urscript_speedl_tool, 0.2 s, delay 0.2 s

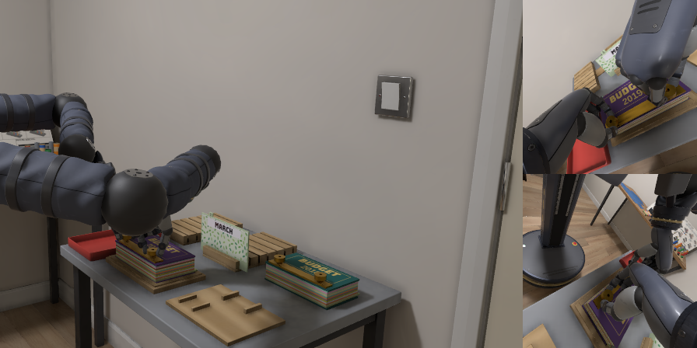R -210 404 1080, 0 100 0, -92 0 39, 8, tips 15 31 124, 15 64 125, 6 45 63, -10 43 56, -22 42 51. L -288 405 1171, 1 100 -2, -73 -1 -69, 7, tips 12 -32 123, 18 -63 124, 7 -45 63, -11 -43 56, -22 -42 51. Base. Camera 482, 1 21 98, 100 -4 0

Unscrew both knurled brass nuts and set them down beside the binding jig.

speedl(in_tool([-0.002, -0.004, 0.002, 0.01, 0.02, -0.26]), a=5) # right
rq_move(233) # right
set_thumb([0.000, -0.035, 0.007]) # right
set_index([-0.005, 0.033, 0.009]) # right
set_middle([0.000, 0.000, 0.000]) # right
set_ring([0.000, 0.000, 0.000]) # right
set_little([0.000, 0.000, 0.000]) # right
speedl(in_tool([-0.002, -0.002, -0.004, 0.01, -0.02, -0.25]), a=5) # left
rq_move(255) # left
set_thumb([-0.040, 0.133, 0.052]) # left
set_index([-0.006, -0.117, 0.051]) # left
set_middle([0.000, 0.000, 0.000]) # left
set_ring([0.000, 0.000, 0.000]) # left
set_little([-0.001, 0.000, 0.007]) # left
set_base([0.000, 0.000, 0.00])
